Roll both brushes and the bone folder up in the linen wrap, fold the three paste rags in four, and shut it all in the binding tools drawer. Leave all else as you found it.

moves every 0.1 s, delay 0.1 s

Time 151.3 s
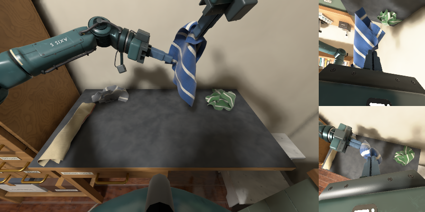C543 R523519342473576559588495547002e602514295 L508541357593537500500500600002e405536306 E500542

R487505493497490496500 L478499488500501509500
R487506493497490497500 L478499488500500510500
R487506493497490497500 L477499488500500510500
R487505493497489497500 L477498488500500509500
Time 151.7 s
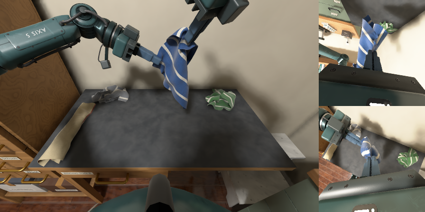C543 R518522339469580551580493560002e599514297 L499541352587549500500500600002e399531302 E500542

R487505493498489496500 L478498488500500509500e488486488
R487505493498490496500 L478498488500500509500e489485488
R487505493497490497500 L477498488500500509500
R487506493497490497500 L477498487500501509500
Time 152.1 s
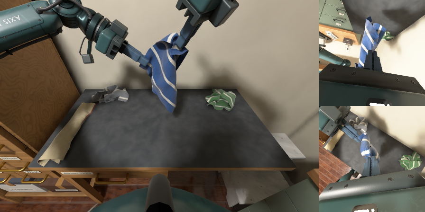C543 R512524336466584543570491571002e595514300 L490540347580560500500500600002e393525297 E500542

R487506493497490497500 L477498488499501510500
R487505492497490496500 L477498488500500510500
R488505492497489496500 L477498488500500509500
R488505492497489496500 L477498488500500509500
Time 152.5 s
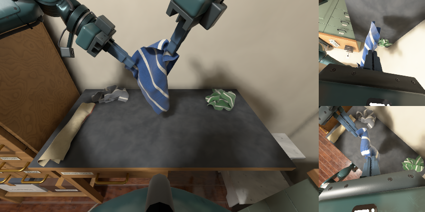C543 R507526333465587534558491581002e591515302 L480539342571570500500500600002e389521292 E500542

R488505493497490497500 L477498488499500509500
R488505493498490497500 L477498488500500510500
R487506493498490497500 L477498488500500510500
R487505493497490497500 L477497488500500509500
